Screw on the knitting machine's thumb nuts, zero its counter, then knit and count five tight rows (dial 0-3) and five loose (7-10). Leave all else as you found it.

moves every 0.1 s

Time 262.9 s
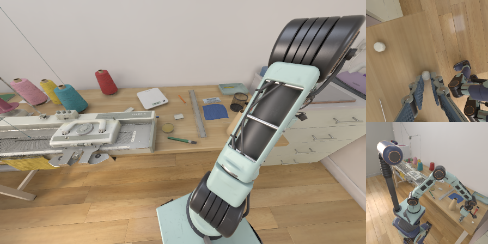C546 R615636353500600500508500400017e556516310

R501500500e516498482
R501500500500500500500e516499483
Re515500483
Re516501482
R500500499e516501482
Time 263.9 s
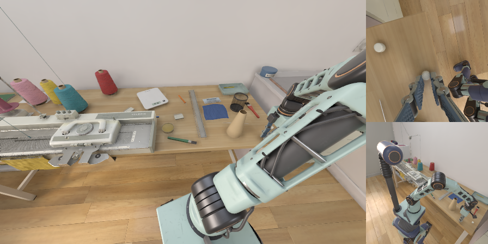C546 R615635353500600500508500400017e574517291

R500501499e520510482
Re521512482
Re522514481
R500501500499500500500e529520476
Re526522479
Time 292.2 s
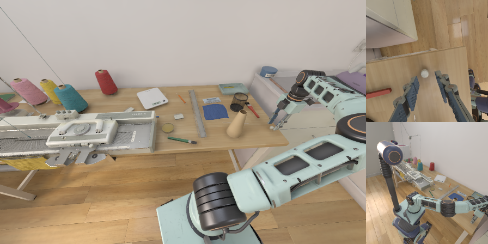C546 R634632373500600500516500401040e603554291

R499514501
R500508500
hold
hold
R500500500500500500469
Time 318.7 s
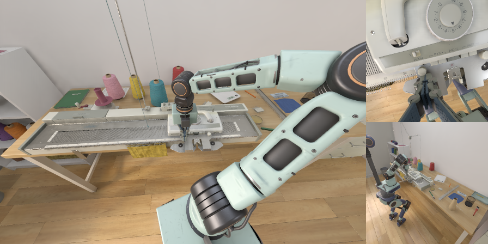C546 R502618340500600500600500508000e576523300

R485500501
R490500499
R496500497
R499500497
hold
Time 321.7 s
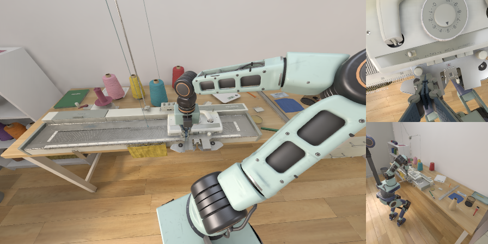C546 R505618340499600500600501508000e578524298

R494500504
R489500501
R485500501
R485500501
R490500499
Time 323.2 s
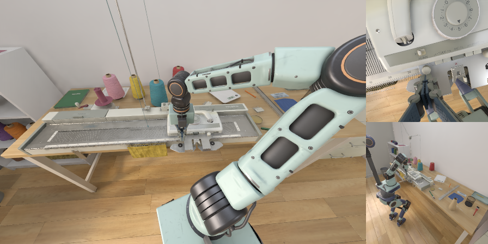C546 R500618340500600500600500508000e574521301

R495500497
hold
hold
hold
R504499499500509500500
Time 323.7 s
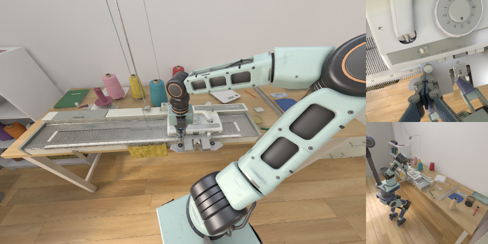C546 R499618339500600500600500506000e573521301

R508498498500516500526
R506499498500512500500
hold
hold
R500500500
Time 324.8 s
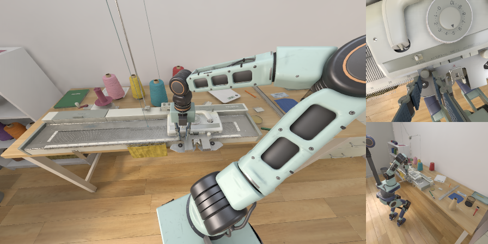C546 R501618342500600500600500502026e574521300

hold
R500500501501498500483
hold
R500500500500500500500
hold
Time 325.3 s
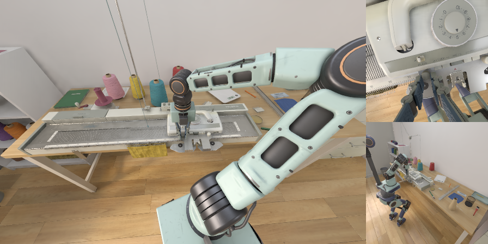C546 R501618343500600500600500508018e575522302

hold
hold
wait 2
R500499501500506500500
R500499501500512500500
R499499500500514500500
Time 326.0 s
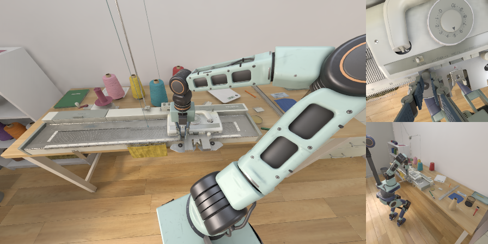C546 R501618343500600500600500499017e573521301

R499499500501515500500
R500499501501515500500
R500499501500514500500
R500499501500509500500
hold
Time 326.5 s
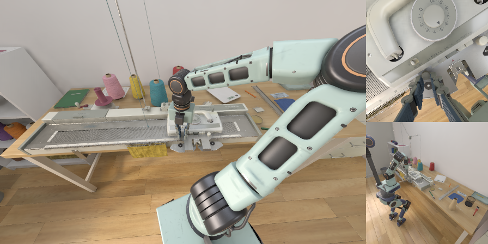C546 R500618343500600500597500477017e570517298

hold
R501499500500501500510
R501499500500501500509
hold
hold
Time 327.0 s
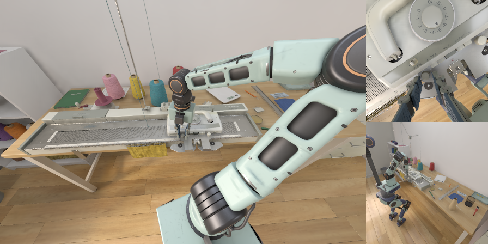C546 R500618343500600500597500475026e570517298

R500501500501499500500
R500501500500495500500
R500500500500491500500
R501500500500489500500
R501500499500489500500
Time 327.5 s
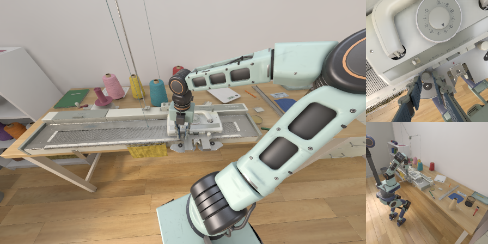C546 R501618343500600500599500487026e572519299

R500500500500493500500
hold
hold
R500500500500500500483
hold
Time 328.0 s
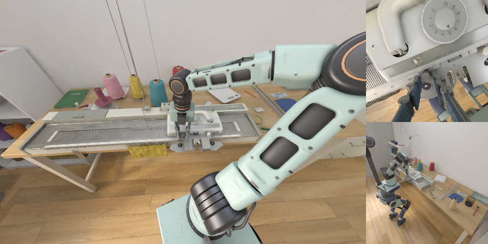C546 R501618343500600500600501493025e573520300

hold
hold
hold
hold
hold
hold
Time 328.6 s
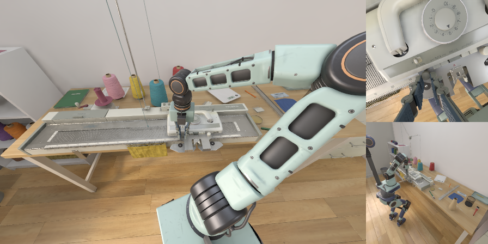C546 R501618343500600500600501493017e573520300

R500500500500505500500
R500500500500510500500
R500500500500512500500
R500500500500512500500
R500500500500508500500
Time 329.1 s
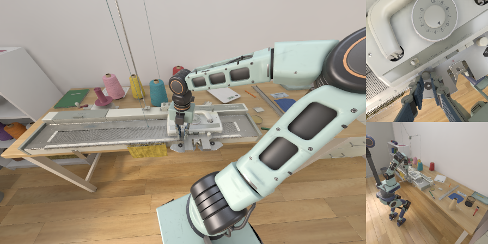C546 R500618343499600500598501478017e571518299

Re495495497
hold
hold
R501499500500501499510
R501499500500501499509
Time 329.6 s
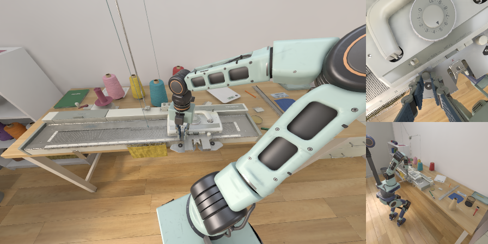C546 R500618343500600500597500476017e570517298

hold
R501499500500500500500
hold
hold
hold
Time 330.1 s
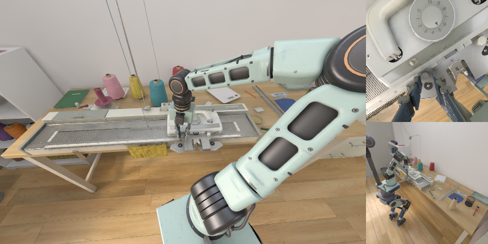C546 R501618343499600500597501476027e570517298

hold
R499499500
R499491500
R499481500500501500510
R494475503497508502500
R487474508494515504500
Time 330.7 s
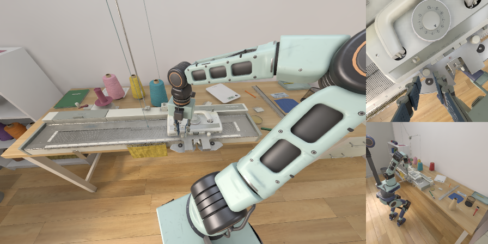C546 R499611343498600499596501471035e570517296

R481483512492521505500
R477493513491524506500
R475498514491526507500
R476499514491527508500
R475500514491527509500
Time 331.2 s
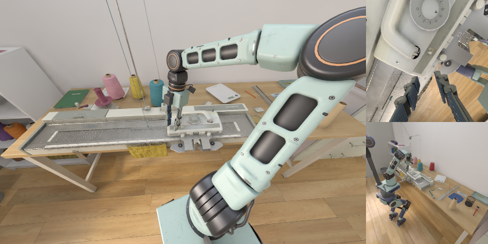C546 R487606350483597486572503431037e563516304

R475502512492526510500
R475504511494526511500
R475505510495526513500
R474506509495525513500
R475507509496524513500
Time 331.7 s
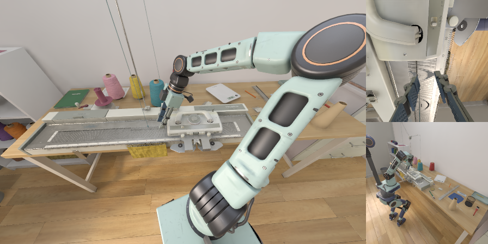C546 R473608356456589488530502405036e563518307

R480506507497520511500
R486504505498514508500
R493502502499507504500
R498501500
hold
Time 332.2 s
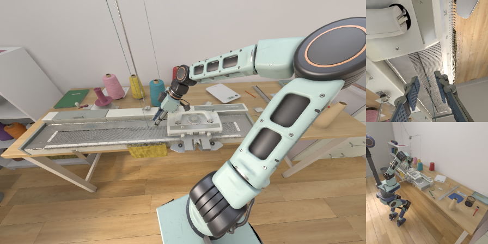C546 R466610359444583495508500400037e565519307

R500500500
R499500500500500500483
R492503499
R484506499
R480507499501500500500
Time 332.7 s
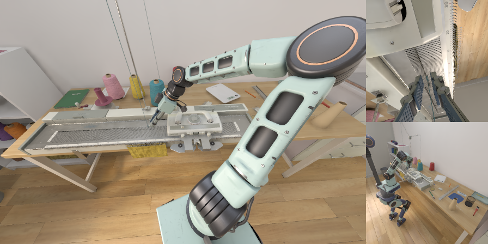C546 R463611358444582495508500400019e563518309

R480507499
R484505499
R489502499
R494501499
hold
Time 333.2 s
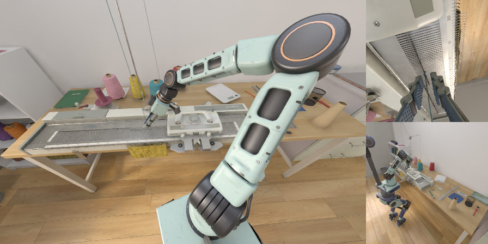C546 R455614358444583496508501400020e558518313

hold
hold
R500500501
R500500502500500500480
hold
hold
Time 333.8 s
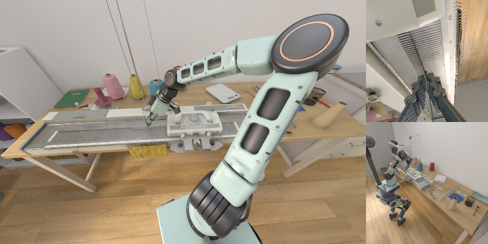C546 R455614358444583496508501400006e558518313

hold
hold
hold
hold
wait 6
R503491498500498500500
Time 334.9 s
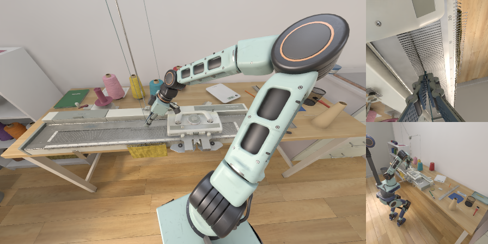C546 R455614358444583496508501400004e558518313

R507482495500494500500
R517478491499488500500
R526480488499484500500
R535487485499481500500
R538495483499479500500
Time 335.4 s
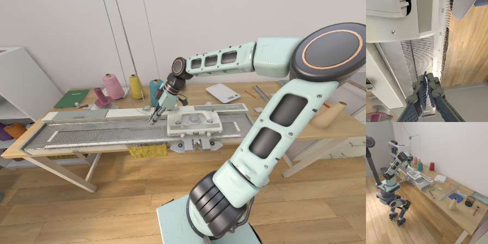C546 R466604353446583484530501405004e567521309

R540499483499477500500
R540500483499477500500
R539500484499477499500
R538501486499476499500
R535502489500475499500
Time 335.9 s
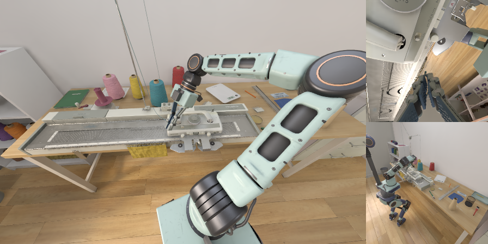C546 R488603344457582463567501426004e579531310

R533503491500474499500
R530504492499474499500
R528504494499475499500
R527504496500474499500
R526504496500475499500
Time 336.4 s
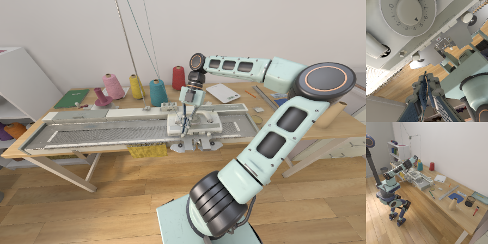C546 R504605341480583448594501465004e581538317

R525506497499475499500
R525508497499476500500
R521513498500481500500
R516517499500486499500e499503504
R510516500500491499500e496497501
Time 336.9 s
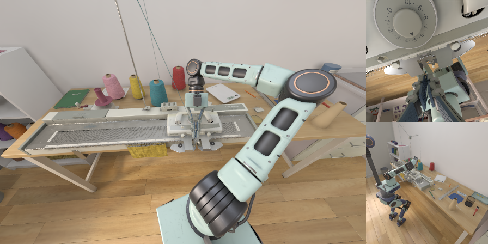C546 R516611339501582443600501503004e581543321

R506513500500495500500e497495499
R504508500501498500500
hold
hold
hold
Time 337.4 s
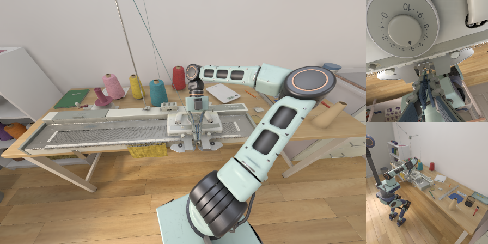C546 R518615339504583444600500508004e580542321

hold
hold
hold
hold
hold
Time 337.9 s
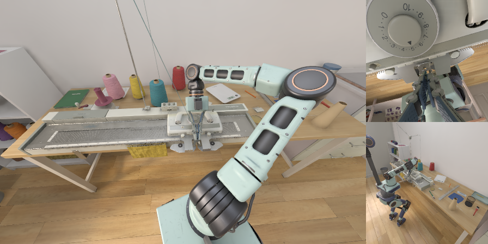C546 R518615339504583444600500508004e580542321

hold
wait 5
R500502500
R500505500
R499506500
R499505500
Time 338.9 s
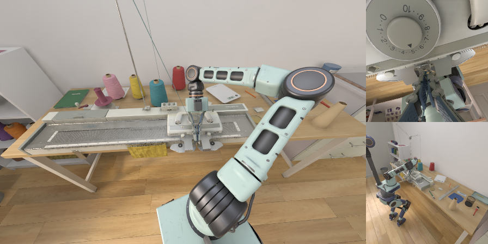C546 R518616339504583444600500508004e580543322

hold
hold
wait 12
R500501500
R501502500
R501503500
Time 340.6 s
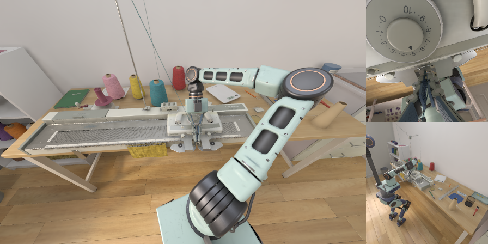C546 R518617339504583444600500508004e580543322

R500503500
hold
R500502500
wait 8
R500503500
R500504500
hold
hold
R500503500500500500500
R500501500
R500500500
hold
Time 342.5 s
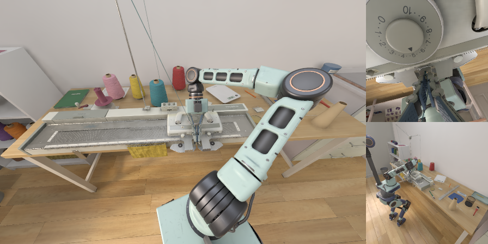C546 R518618339504583444600500508004e580543322

hold
hold
R500501500500500500524
hold
hold
hold
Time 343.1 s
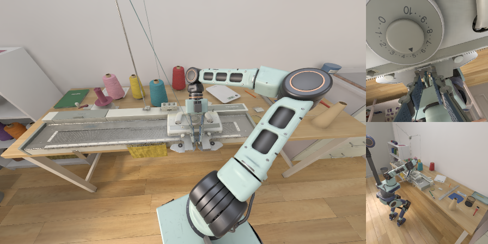C546 R518618339504583444600500508030e580544322

hold
hold
hold
hold
hold
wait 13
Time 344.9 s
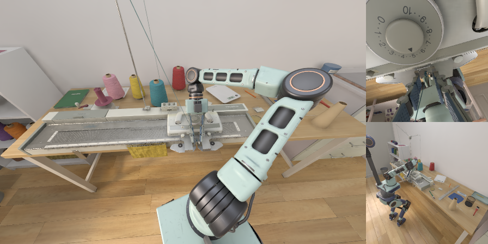C546 R518618339504583444600500508030e580544322

R499494508
R497489515
R495484519502503500500
R494479521504506500500
R493470526508513499500
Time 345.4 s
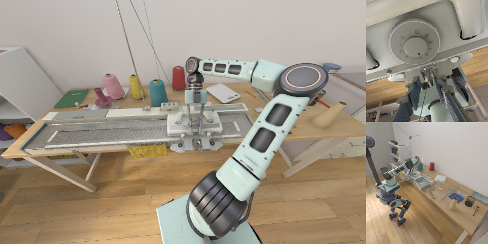C546 R516610349500585447600500501030e577541323

R490464530512520498490
R486468530512527496500
R481478530511531494500
R478488528509533494500
R477493525508534494500e482481493
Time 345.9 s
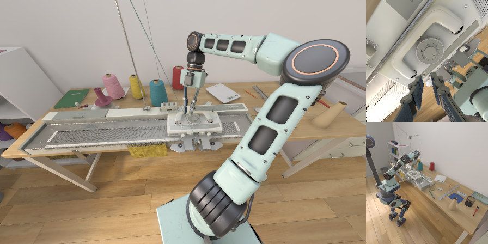C546 R506597365486594470585495447020e569527316

R478496524507534493500e481483495
R477497524506534493500e477482495
R477497524506534494500
R478497524507534494500
R477497524507535493500
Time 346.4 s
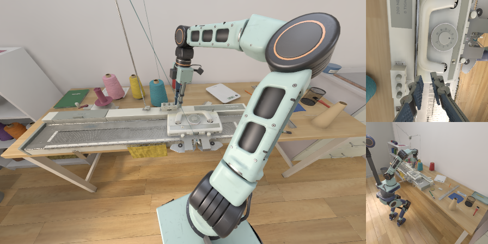C546 R494595378486599490535495406020e556518314

R476498522506534493500
R474500522504535494500
R474503521503535494500
R472506520502534494500
R471507516501531495500e471509521
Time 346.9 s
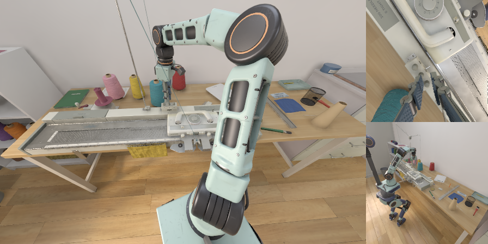C546 R481596389496600500476499403020e537515319

R478507512500525497500
R486505508500516498500
R493502503500508499500
hold
R501500500
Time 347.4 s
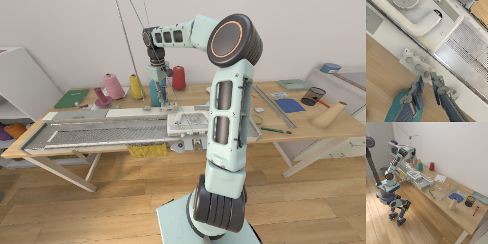C546 R473599392500600500450500413020e529519325

hold
R500501500
R501506500
R501511500
R501512500
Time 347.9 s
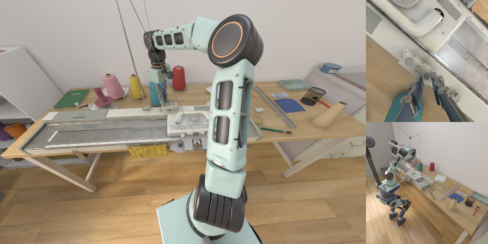C546 R474602392500600500451500413020e530519325

R501510499500500500488
R501505500
hold
hold
hold
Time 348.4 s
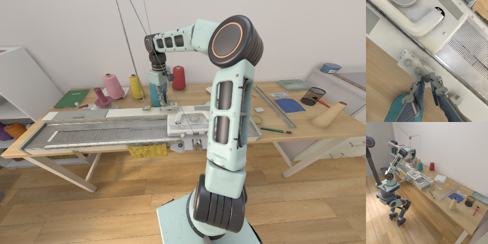C546 R474604392500600500451500413015e530519326

hold
R500500500500497500500
R500500500500483500500
R500500500500468500500
R500500500500461500500
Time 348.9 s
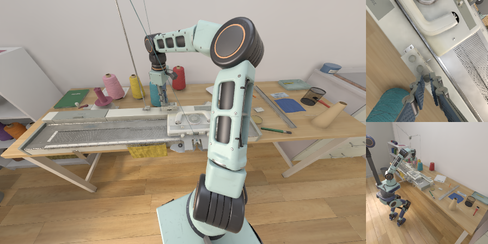C546 R474604392500600500481500402014e531520327

R500500500500462500500e510508507
R499500500500477500500
R499500500500492500510
R499500500500499500505
hold
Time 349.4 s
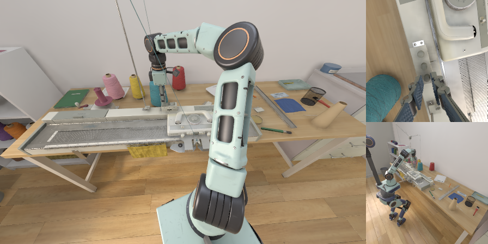C546 R474603392500600500510500401020e534522329

hold
R501499500500502500500
R504495500500509500500
R509490500500519500500
R514492501500533500500
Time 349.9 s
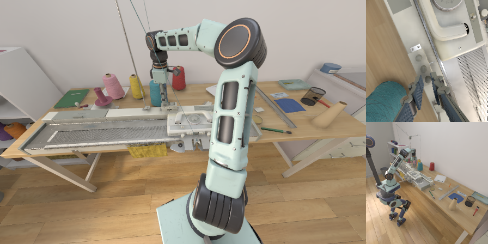C546 R476601392500600500495500400020e534520327

R516498501500542500500
R512506501500532501500e502495493
R506510500500516500488e504499499
R503508500500506500500e502500501
R500503500
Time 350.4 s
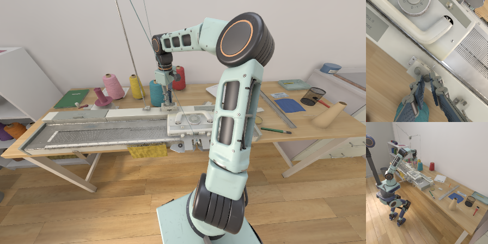C546 R481604393499600500450500413015e534518324

hold
hold
hold
R500501500500496500500
R500501500500478499500
